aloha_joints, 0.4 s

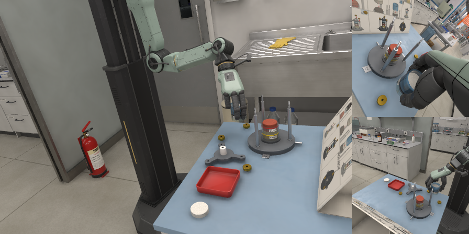R joints -5 0 104 -31 -83 55, 545 -54 98, 0 0 -100, 61 -79 0, 51, tips 20 21 149, 31 91 150, 8 91 150, -14 51 68. Torso joints 825. Base. Camera 1067 -914 562, -65 65 -40, 75 64 -19
[-0.085, -0.008, 1.821, -0.537, -1.441, 0.965, 0.44, 0.020, 0.021, 0.149, 0.031, 0.091, 0.150, 0.008, 0.091, 0.150, -0.014, 0.051, 0.068, 0.825, 0.000, 0.000, 0.000]

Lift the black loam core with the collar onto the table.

[-0.145, -0.032, 1.676, -0.612, -1.444, 1.272, 0.32, 0.021, 0.033, 0.147, 0.030, 0.085, 0.149, 0.009, 0.086, 0.149, -0.014, 0.051, 0.068, 0.825, 0.000, 0.000, 0.000]
